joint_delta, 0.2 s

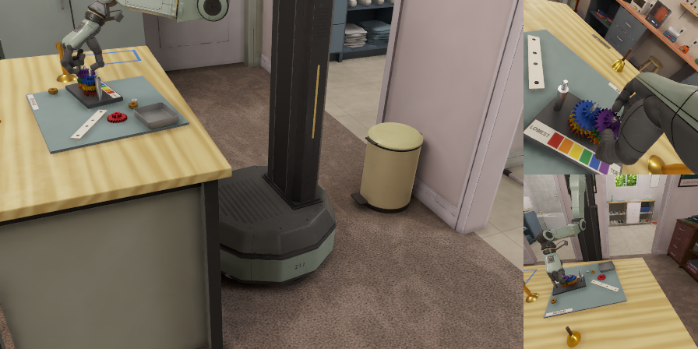R joints 27 11 89 26 -73 -38, 603 -148 823, -1 7 -100, 98 19 0, 22, tips 23 28 129, 22 85 131, 8 52 89, -14 49 79. Torso joints 706. Base. Camera 820 1522 1418, -40 -76 -52, -89 45 2

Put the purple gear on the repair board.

R500500501500500500497t500503500i500496500m500500500r500500500 B500500500
